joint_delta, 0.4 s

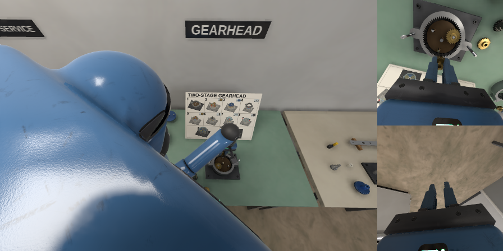R joints 60 12 93 0 -84 22, 332 -655 92, 18 -31 -93, 98 16 14, 22. L joints -4 -4 118 0 -109 57, 411 194 110, 8 0 -100, -80 59 -6, 17. Torso joints 819. Base. Head 52 57. Camera 73 55 852, 34 43 -84, 79 -61 0

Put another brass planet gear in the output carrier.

L472520453503486481492 B500500500
